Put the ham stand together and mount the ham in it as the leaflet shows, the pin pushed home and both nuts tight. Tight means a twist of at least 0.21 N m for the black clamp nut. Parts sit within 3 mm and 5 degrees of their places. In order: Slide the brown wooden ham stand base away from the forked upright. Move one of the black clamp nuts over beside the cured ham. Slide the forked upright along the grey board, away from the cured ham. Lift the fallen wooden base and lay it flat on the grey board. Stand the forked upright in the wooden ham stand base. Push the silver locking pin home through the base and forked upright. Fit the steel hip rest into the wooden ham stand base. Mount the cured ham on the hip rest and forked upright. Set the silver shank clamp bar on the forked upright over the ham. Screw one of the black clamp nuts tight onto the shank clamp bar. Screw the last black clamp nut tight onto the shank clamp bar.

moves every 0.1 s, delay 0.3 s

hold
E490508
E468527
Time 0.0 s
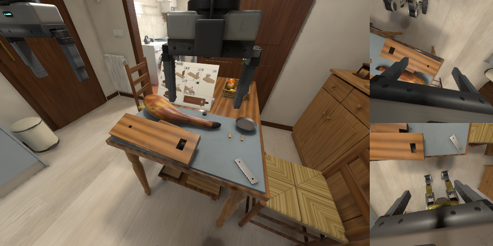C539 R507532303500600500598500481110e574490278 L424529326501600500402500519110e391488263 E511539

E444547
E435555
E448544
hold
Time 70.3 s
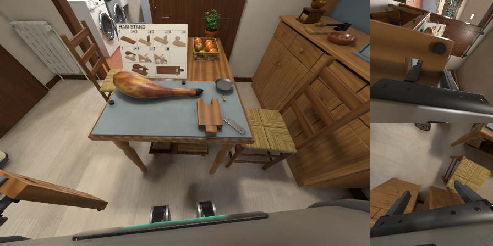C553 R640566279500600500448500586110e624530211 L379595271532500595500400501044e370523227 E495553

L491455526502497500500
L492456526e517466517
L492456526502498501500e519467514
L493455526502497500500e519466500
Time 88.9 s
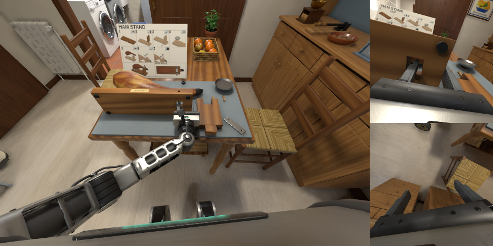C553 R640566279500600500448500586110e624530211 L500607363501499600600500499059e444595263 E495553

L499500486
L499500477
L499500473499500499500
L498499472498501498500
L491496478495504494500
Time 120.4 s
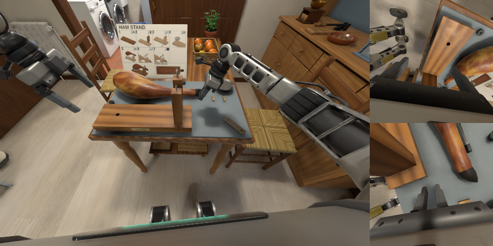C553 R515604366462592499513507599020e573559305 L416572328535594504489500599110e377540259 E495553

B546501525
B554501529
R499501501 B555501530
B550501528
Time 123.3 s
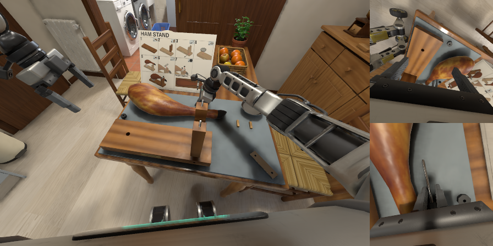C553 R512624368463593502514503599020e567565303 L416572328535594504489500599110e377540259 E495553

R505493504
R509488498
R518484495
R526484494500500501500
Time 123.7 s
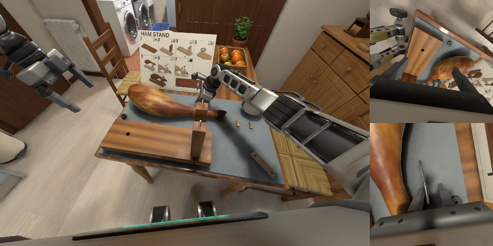C553 R513624372462593505514500599036e564564305 L416572328535594504489500599110e377540259 E495553

R528484495500500502500
R526485495500500502500
R519489496500500502500
R512493497
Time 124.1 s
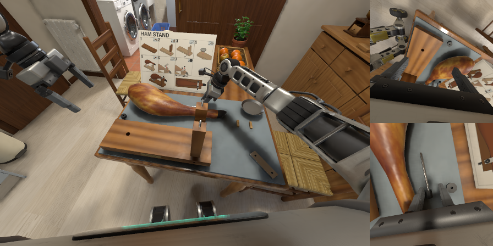C553 R521617370462592505514500599036e573563303 L416572328535594504489500599110e377540259 E495553

R506497499
hold
hold
hold
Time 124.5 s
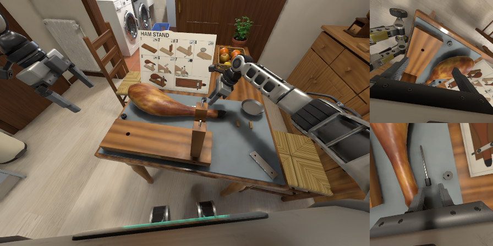C553 R529612369460591506514500599036e581563300 L416572328535594504489500599110e377540259 E495553

R498503499500500500491
R496506497
R494511495
R492514495500501500500
R492516497
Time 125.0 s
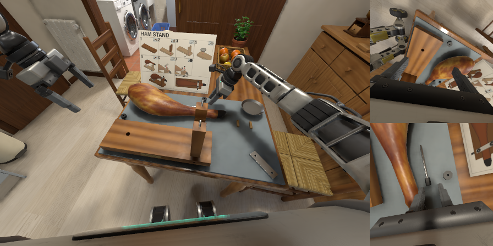C553 R529613369460591506514500599027e581563300 L416572328535594504489500599110e377540259 E495553

R493514499e496502500
R495513500
R496511501
R496509501
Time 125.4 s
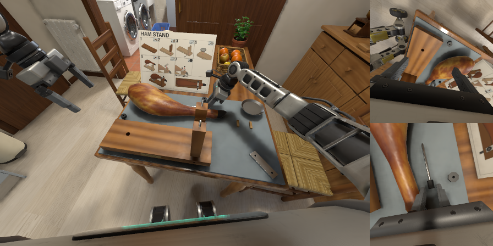C553 R525618367460591506515500599027e580566299 L416572328535594504489500599110e377540259 E495553

R497505500
R499502500
hold
hold
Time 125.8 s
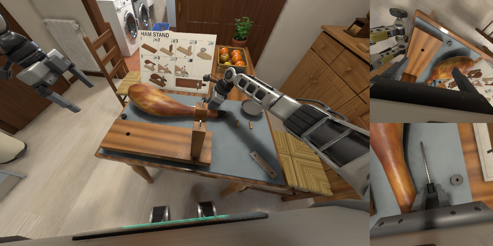C553 R523623367460591506515500599027e578567300 L416572328535594504489500599110e377540259 E495553

R500500500500500500473
hold
hold
hold
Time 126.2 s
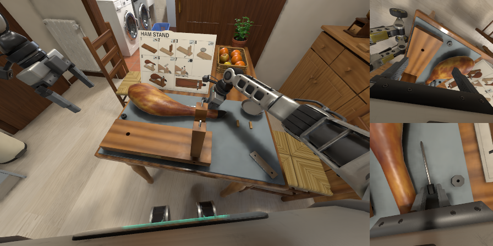C553 R523624367460591506515500599027e577567300 L416572328535594504489500599110e377540259 E495553

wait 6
R500494499
R501486499500501500500
R501472497501504500500
R500460493500508500500
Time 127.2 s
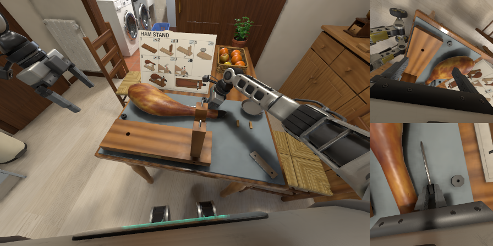C553 R523624367460591506515500599017e577567300 L416572328535594504489500599110e377540259 E495553

R500450489500514500500
R499444486500518501500
R497444482500519501500
R494448478500519501500
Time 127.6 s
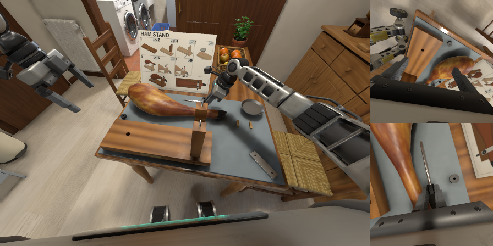C553 R523610365461591510524500597017e582564299 L416572328535594504489500599110e377540259 E495553

R488454472499520501500
R484459467499520501500
R478465462500520500500
R474469458500520500500e489493511
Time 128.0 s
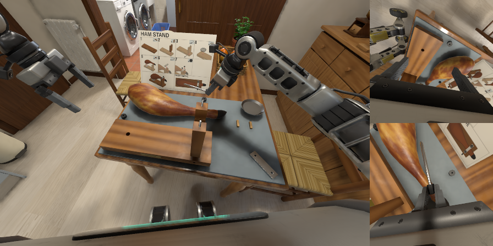C553 R522586356464591522551499586017e591560297 L416572328535594504489500599110e377540259 E495553

R472472456500519501500e482487516
R472472456500519501500e479473521
R473474457499518501500e478463522
R475477461499517501500e475457521
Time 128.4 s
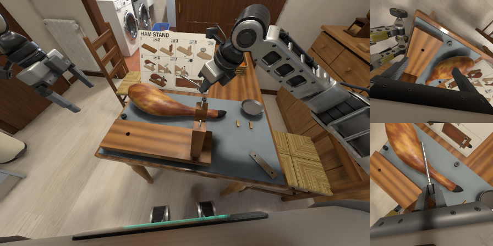C553 R513571339472591532574499567017e589556300 L416572328535594504489500599110e377540259 E495553

R482483471500512500500e478463515
R489490482500508500500e487474509
R495495492e495487504
Re499497501
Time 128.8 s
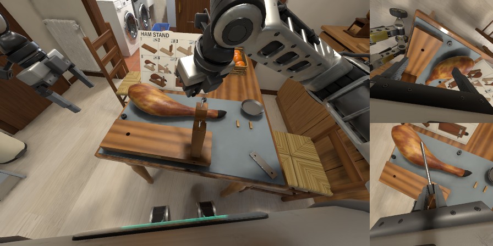C553 R502561321481590539589499546017e580542309 L416572328535594504489500599110e377540259 E495553

R499499500
hold
B498500499
B491500495
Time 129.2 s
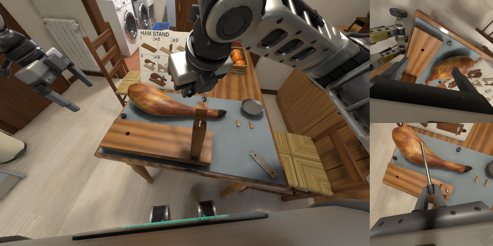C553 R500558318482590539591500541017e576535311 L416571328535594504489500599110e377540259 E495553

B477500488
B462501480
B451501474
R501499498 L501499499 B446501471
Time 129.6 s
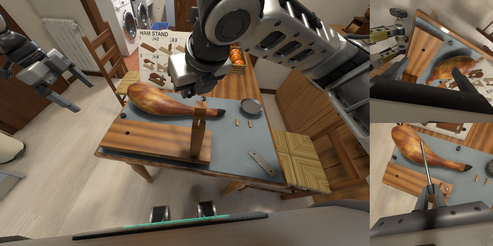C553 R500559318482590539591500541017e575535312 L416572328535594503489500599110e377540259 E495553

R501500500 B446501472
B451501475
B462501480
B477501487
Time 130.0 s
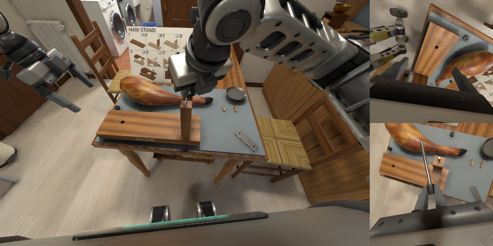C553 R500559318482590539591500542017e574535315 L417572328535594504489500599110e377540261 E495553

R499501502 L499501502
hold
L499501501
hold
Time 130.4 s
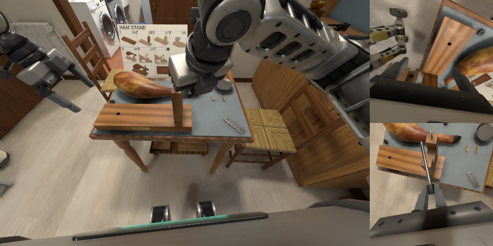C553 R500559318482590540591500542017e576535312 L417571328534594504489500599110e377540260 E495553

hold
hold
R493496500500501500500e495491503
R484490500500502500500e485477505 Le500500500
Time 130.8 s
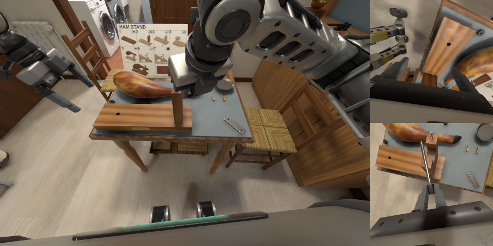C553 R500559318482590539591500541017e576535311 L416572328535594504489500599110e377540259 E495553

R470482499500504500500e472460506
R460479498500506500500e462453505
R463490495500507500500e463465502
R473506491501508501500e472478500
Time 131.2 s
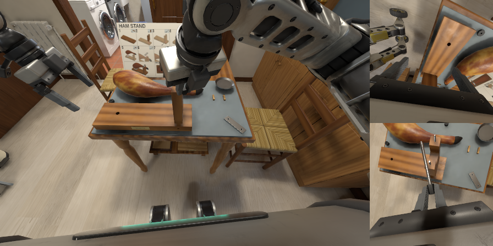C553 R495555318483590540592500539017e573530312 L416571328535594504489500599110e377540259 E495553

R489530486501508501500e484499501
R501547482500507501500e493517503
R507557479500507500500
R509559478500508500500
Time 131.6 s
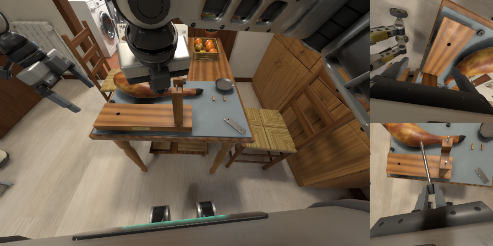C553 R481555315488590542596500528017e558515313 L416572328535594504489500599110e377540259 E495553

R509559478500508500500
R509559479500508500500
R509559479500507500500e490534498
R509559478500507500500e490535496
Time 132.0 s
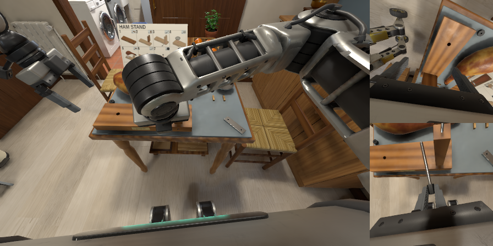C553 R485580306493590543599500517017e554525314 L416572328535594504489500599110e377540259 E495553

R509558479500508500500e490536494
R508555483500507500500
R506537497500505500500
R503516509
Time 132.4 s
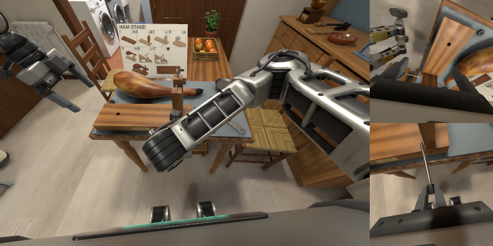C553 R489606297498590544600500506017e549541313 L416572328535594504489500599110e377540259 E495553

R502504510
hold
R500499501
hold
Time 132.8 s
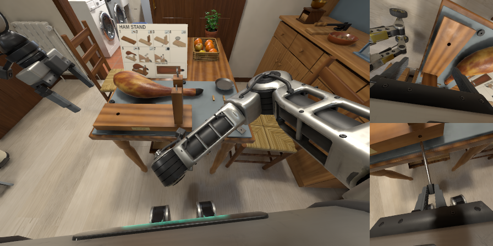C553 R491619296500590544600500500017e548551310 L416572328535594504489500599110e377540259 E495553

hold
hold
R499500501
hold
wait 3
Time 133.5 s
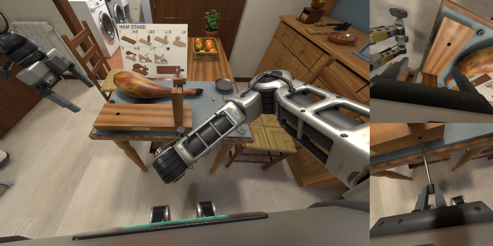C553 R491619297500590544600500500017e549551311 L416572328535594504489500599110e377540259 E495553

R500500501
R500500503
R500500505500500501500
R500500505
R501499505
R501499506
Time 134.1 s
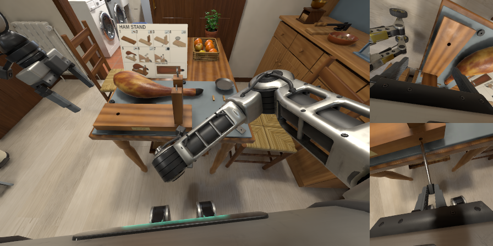C553 R491619298500590544600500500017e549550311 L416572328535594504489500599110e377540259 E495553

R500500506
R500500505
R500500505
R500500504
